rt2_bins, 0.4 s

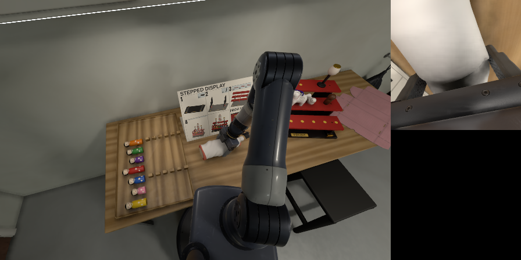R 422 61 32, -15 31 -94, -90 -43 0, 89. Base. Head 6 57. Camera 11 161 825, 54 6 -84, 10 -99 0

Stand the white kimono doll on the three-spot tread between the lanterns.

0 128 129 156 127 133 121 72 128 128 128 128 128
